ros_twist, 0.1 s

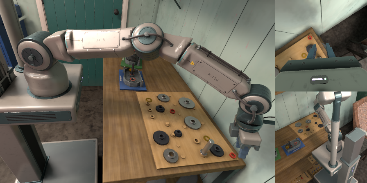R 751 -358 909, 29 -15 -94, -48 -88 -1, 33. Base. Camera 262 -574 1341, 24 77 -59, 97 -19 15

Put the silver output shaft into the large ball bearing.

twist: {linear: {x: -0.093, y: 0.079, z: -0.003}, angular: {x: 0.19, y: 0.52, z: 0.08}}
gripper: {position: 0.033}
cmd_vel: {linear: {x: 0.000, y: 0.000}, angular: {z: 0.00}}
